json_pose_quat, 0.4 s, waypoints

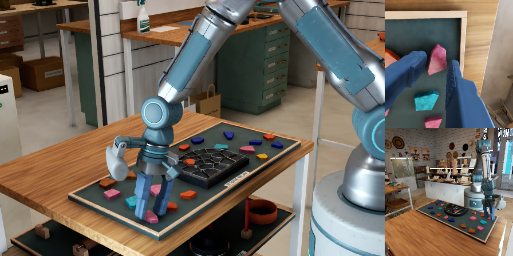R 562 131 914, 16 19 -97, 61 76 24, 35. Base. Camera 134 1070 1516, 29 -89 -35, -95 -30 -1
{"arm": {"position": [0.562, 0.131, 0.914], "rotation": [0.044, 0.330, 0.936, 0.115], "gripper": 0.035}, "base": [0.000, 0.000, 0.000]}

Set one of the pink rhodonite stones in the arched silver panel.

{"arm": {"position": [0.561, 0.130, 0.909], "rotation": [0.045, 0.330, 0.936, 0.115]}}
